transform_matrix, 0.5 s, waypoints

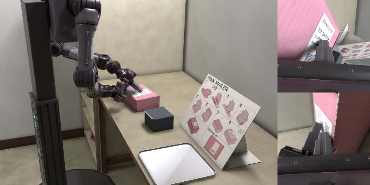R 386 -14 85, 92 25 -30, -29 -8 -96, 0. L 435 -10 88, 51 -65 -56, 35 -44 83, 0. Base. Camera -399 -1618 827, 42 82 -38, 89 -46 0
right matrix: 0.261 -0.286 0.922 0.386 -0.965 -0.076 0.250 -0.014 -0.001 -0.955 -0.296 0.085; gripper: 0.000
left matrix: 0.785 0.348 0.513 0.435 0.620 -0.443 -0.648 -0.010 0.002 0.826 -0.563 0.088; gripper: 0.000
base: 0.000 0.000 0.000

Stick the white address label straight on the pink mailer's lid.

right matrix: 0.266 -0.300 0.916 0.380 -0.964 -0.082 0.253 -0.064 -0.001 -0.950 -0.311 0.125; gripper: 0.040
left matrix: 0.785 0.356 0.508 0.419 0.620 -0.445 -0.646 0.040 -0.004 0.822 -0.570 0.123; gripper: 0.040
